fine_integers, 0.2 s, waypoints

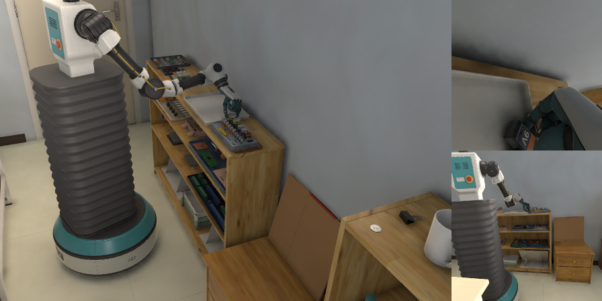R 479 -497 889, -30 -17 -94, 49 -87 0, 14, tips 15 26 124, 15 67 126, 7 43 74, -10 40 66, -21 39 59. Base. Camera -703 -1806 1723, 57 65 -50, 76 -65 3
47935,-49696,88936,29148,7552,-5125,1412,1507,2573,12412,1501,6667,12576,668,4302,7397,-982,4028,6595,-2102,3866,5922,0,0,0

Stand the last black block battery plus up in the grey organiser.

47911,-49713,89006,29208,7637,-5191,0,1553,3460,12241,1630,5498,12325,663,4403,7320,-982,4028,6395,-2086,3918,5823,9,20,2
